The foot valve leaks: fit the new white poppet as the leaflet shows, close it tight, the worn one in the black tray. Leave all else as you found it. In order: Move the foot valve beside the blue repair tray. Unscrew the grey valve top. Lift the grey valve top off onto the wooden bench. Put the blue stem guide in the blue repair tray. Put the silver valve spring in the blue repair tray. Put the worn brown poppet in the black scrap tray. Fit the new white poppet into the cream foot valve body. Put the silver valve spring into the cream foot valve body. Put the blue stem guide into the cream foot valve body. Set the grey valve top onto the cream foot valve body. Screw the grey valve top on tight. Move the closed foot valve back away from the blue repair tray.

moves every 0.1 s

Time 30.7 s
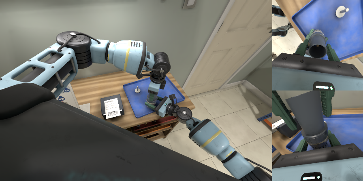C552 R520635335425524561563500578060e595607233 L526622330499600500539500592060e451549327 E523552

L500500500500530500500
L500500500499545500500
L500500500499554500500e500496500
L500500500499556500500
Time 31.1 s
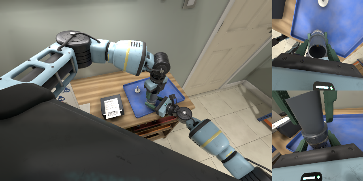C552 R520636335425524561563500578060e595607233 L526622330499600501589500546060e451548327 E523552

L500499499499557500500
L500500499499558501500
L500500500499558500500
L500500500499558500500
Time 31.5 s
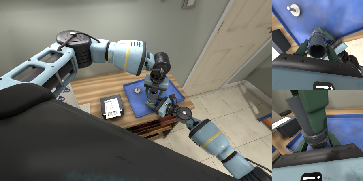C552 R520636335425524561563500578060e595607233 L526622330499600500593501462060e451548327 E523552

L499500500499557500500e500496500
L500500500499557500500
L500500500499557500500
L500500500499558500500
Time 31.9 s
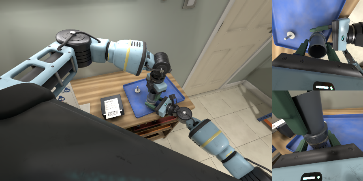C552 R520636335425524561563500578060e595607233 L526622330499600500533500405060e451548327 E523552

L500500500500558500500
L500500500500558500500
L500500500499557500500e501497500
L500500500499557501500
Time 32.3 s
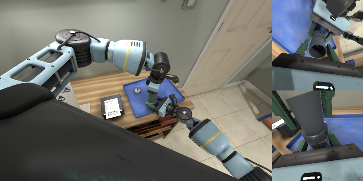C552 R521636335425524561563500578060e595607233 L526622330499600501449500414060e451547327 E523552

L500500500499558501500
L500500500499558500500
L500500500499558500500
L500500500499557500500
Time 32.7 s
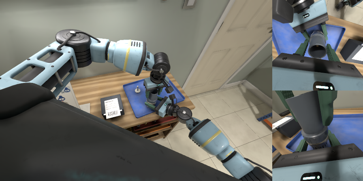C552 R521636335425524561563500578060e595607233 L526622330499600501402499482060e451548327 E523552

L500500500499558500500e501497500
L500500500499557501500
L500499500499558501500
L500500500499557500500
